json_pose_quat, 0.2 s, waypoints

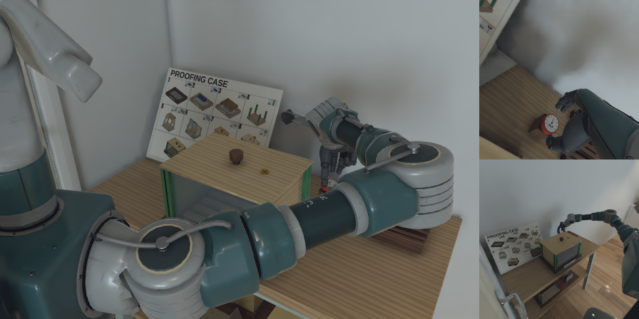R 634 -371 119, 0 0 -100, 93 -37 -1, 56, tips 15 11 125, 24 82 126, 6 82 125, -10 40 65, -21 39 59. Base. Camera -279 -318 662, 86 17 -49, 19 -98 -1
{"arm": {"position": [0.634, -0.371, 0.119], "rotation": [0.003, -0.829, -0.560, 0.001], "gripper": 0.056, "thumb": [0.015, 0.011, 0.125], "index": [0.024, 0.082, 0.126], "middle": [0.006, 0.082, 0.125], "ring": [-0.010, 0.040, 0.065], "little": [-0.021, 0.039, 0.059]}, "base": [0.000, 0.000, 0.000]}

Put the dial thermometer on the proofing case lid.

{"arm": {"position": [0.634, -0.370, 0.102], "thumb": [0.015, 0.012, 0.125]}}
